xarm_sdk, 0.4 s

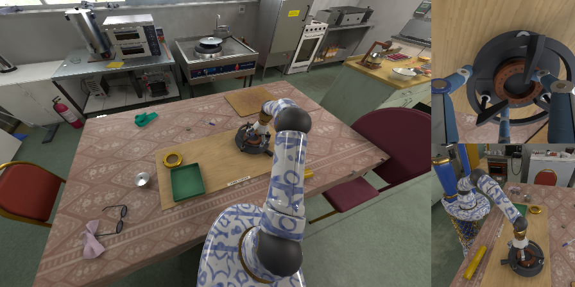R 653 -60 106, 6 2 -100, 95 32 6, 100, tips 0 -64 147, 45 31 147, -45 30 147. Base. Camera 19 157 795, 64 5 -77, 8 -100 0
arm.set_servo_cartesian([652.7, -60.1, 105.8, 176.4, 0.1, 108.7])
arm.set_gripper_position(596)
arm.move_thumb(0.0, -64.1, 146.8)
arm.move_index(45.2, 31.0, 146.8)
arm.move_middle(-45.2, 30.3, 146.9)
base.move(0.0, 0.0, 0.0)

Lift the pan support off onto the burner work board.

arm.set_servo_cartesian([651.3, -60.6, 150.1, 176.2, 0.2, 108.7])
arm.set_gripper_position(501)
arm.move_thumb(0.0, -36.0, 144.8)
arm.move_index(21.3, 9.3, 141.8)
arm.move_middle(-21.0, 9.3, 141.9)
base.move(-0.1, 0.0, 0.0)
